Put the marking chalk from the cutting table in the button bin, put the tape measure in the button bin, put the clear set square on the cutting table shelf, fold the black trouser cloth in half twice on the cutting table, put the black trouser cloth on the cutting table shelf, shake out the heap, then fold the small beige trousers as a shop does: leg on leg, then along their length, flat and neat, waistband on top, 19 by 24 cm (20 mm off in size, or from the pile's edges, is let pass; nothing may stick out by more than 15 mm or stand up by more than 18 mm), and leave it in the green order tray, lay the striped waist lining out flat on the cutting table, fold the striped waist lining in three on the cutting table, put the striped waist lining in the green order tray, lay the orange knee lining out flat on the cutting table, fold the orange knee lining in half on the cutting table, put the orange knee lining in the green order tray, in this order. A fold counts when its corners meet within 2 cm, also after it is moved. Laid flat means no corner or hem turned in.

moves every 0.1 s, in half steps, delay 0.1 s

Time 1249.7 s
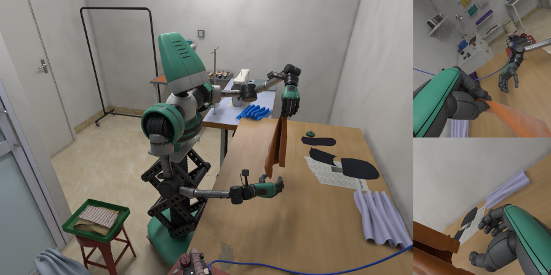C530 R573689481545514588589500455044t515517624i521576625m504576626r487577622l472578610e454702482 L589627524495598480524521595000t515457624i524450626m504452626r487453622l472451610e560634610

hold
hold
hold
R509500509500498500500
R518500522500494500500
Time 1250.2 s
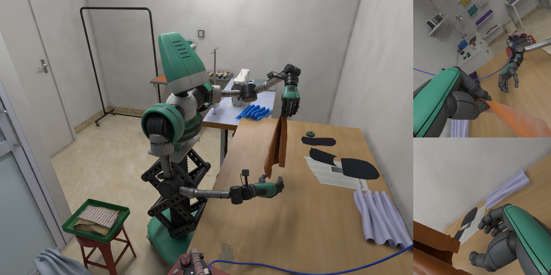C530 R573689481545514588589500455044t515517624i521576625m504576626r487577622l472578610e454702482 L589627524495598480524521595000t515457624i524450626m504452626r487453622l472451610e560634610

R530498535500490500500e524492481 L500500500
R539500544500488500500e530488477
R541502546500488500500e539488490
R541500548500488500500e541486492
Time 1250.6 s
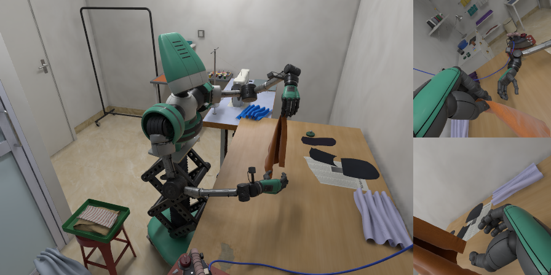C530 R580689489538514591592500462044t515517624i521576625m504576626r487577622l472578610e459701479 L589628524495598480524521595000t515457624i524450626m504452626r487453622l472451610e560634610

R539500550500488500500e541484488
R537502548500488500500e542484494
R530502541500490500500e533486492
R523500530500494500500e523486488
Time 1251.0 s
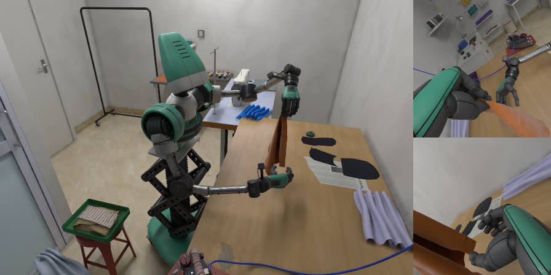C530 R588690499529514595596500470044t515517624i521576625m504576626r487577622l472578610e468698478 L589627524495598480524521595000t515457624i524450626m504452626r487453622l472451610e560634610

R512500515500496500500e511492489
hold
hold
hold
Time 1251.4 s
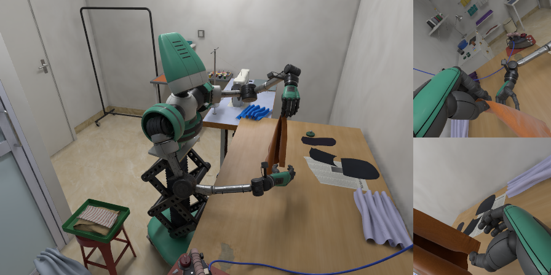C530 R590690502527514595596500473044t515517624i521576625m504576626r487577622l472578610e471696476 L589628524495598480524521595000t515457624i524450626m504452626r487453622l472451610e560634610

hold
Rt500501500m500499500r500499500l500501500
R502500502500496500500t500502500r500497500l500497500
R504500504500490500500t500507499i499497500m500498499
R507498507500484500500t500502500i500498500m500498500l500500499
R507500509500478500500t500504500i500498500m500498500l500499500
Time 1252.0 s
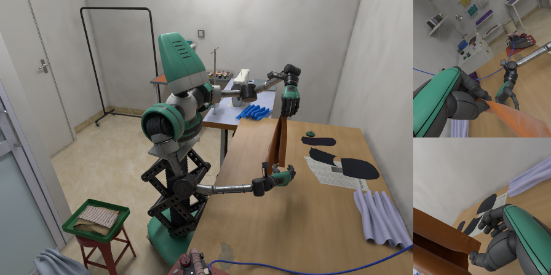C530 R591690503524514596597500476041t515519624i521576625m504575625r488575622l472576610e473695476 L589627524495598480524521595000t515457624i524450626m504452626r487453622l472451610e560634610

R509498511500476500500t501510498i500495499m500496499e541472488
R509498511500476500500t500501500i500499500m500499500e540466482
R505500512500478500500t500497500e539468488
R504500516500478500500
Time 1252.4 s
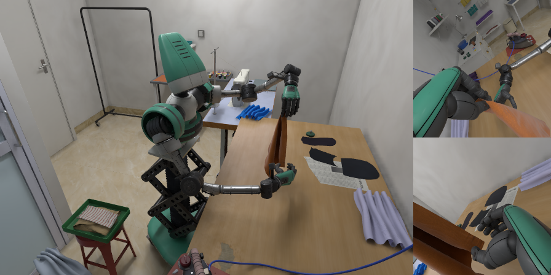C530 R592690505507514599600500493030t516527623i521571625m504572625r488574622l472575610e481689473 L589627524495598480524521595000t515457624i524450626m504452626r487453622l472451610e560634610

R502500520500476500500
R502500518498476500500
R502500516498482500500t500499501
R501500512500488500500
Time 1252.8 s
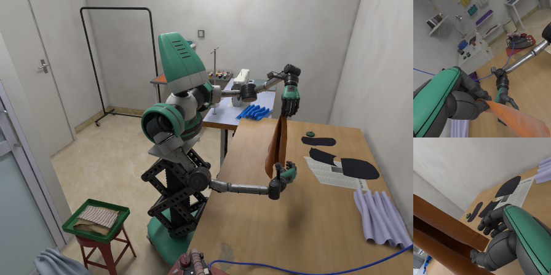C530 R592690508492513599600500508037t515521624i521573625m504573625r488574622l472575610e490683474 L589627524495598480524521595000t515457624i524450626m504452626r487453622l472451610e560634610

R501498506500492500500
hold
hold
hold
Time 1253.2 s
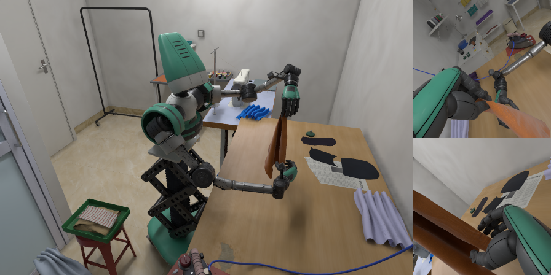C530 R592690510484514598599500516038t515520625i521573625m504573625r488574622l472575610e494680475 L589628524495598480524521595000t515457624i524450626m504452626r487453622l472451610e560634610

R501500508
R501502514
hold
R500500504
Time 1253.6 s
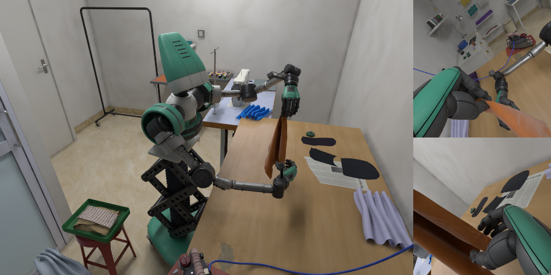C530 R592690511484514598599500516038t515520625i521573625m504573625r488574622l472575610e494680475 L589627524495598480524521595000t515457624i524450626m504452626r487453622l472451610e560634610

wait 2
Rt500504500i500498500m500497500r500497500l500498500
Rt500506500i500496500m500495500r500494500l500496500
Rt500506500m500495500
Rt500506500i500496500m500495500r500494500l500496500
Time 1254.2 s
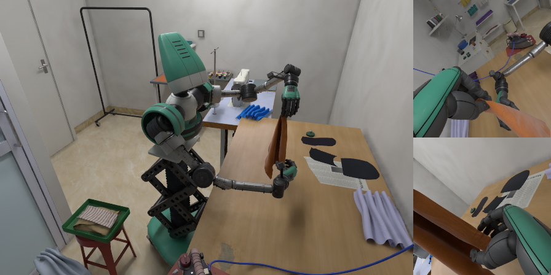C530 R592690511484514598599500516033t515523625i521571625m504570625r488571622l472573610e494680476 L589627524495598480524521595000t515457624i524450626m504452626r487453622l472451610e560634610

Rt500505500i500496500m500495500r500494500l500495500
Rt500505500i500496500m500495500r500494500l500494500
Rt500505500i500496500m500495500r500494500l501494499
Rt499505500i500496500m500495500r500494500l501493499
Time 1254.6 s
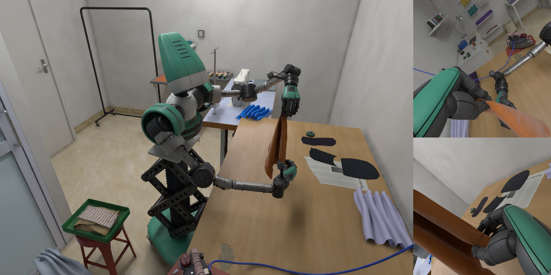C530 R592690511484514598599500516021t516530625i521566625m504564625r488564622l472568610e494680476 L589627524495598480524521595000t515457624i524450626m504452626r487453622l472451610e560634610

Rt499505500i500496500m500495500r500494500l500494500
Rt500505500i500496500m500495500r500494500
Rt500506500i500496500m500495500r500494500l500496500
Rt500506500i500496501m500495500r500494500l500494500
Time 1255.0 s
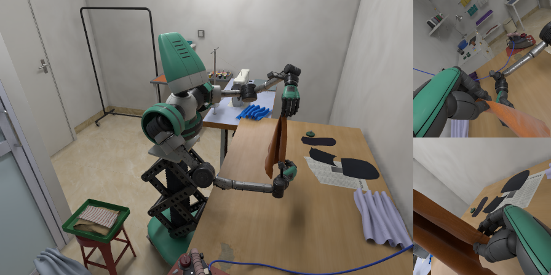C530 R592690511484514598599500516009t515536625i521562625m504558626r487557622l472560609e494680476 L589627524495598480524521595000t515457624i524450626m504452626r487453622l472451610e560634610

Rt500506499i500496500m500495499
Rt500507500i500495500m500494500r500494499l500495500
Ri500493500m500495500l501494500
Rt500505500m500495500
